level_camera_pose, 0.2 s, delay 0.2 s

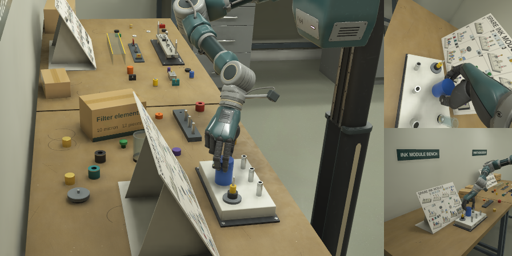R 119 705 1293, -1 100 1, -35 1 -94, 44, tips 15 18 124, 24 76 126, 6 77 125, -9 40 64, -21 39 58. Base. Camera 803, 2 43 90, 100 -5 0
R530676573499600501465501406044t500500500i500500500m500500500r500500500l500500500 B500500500

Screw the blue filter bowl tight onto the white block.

R529676573500600501500501400026t500510499i499494499m500495499r500501501
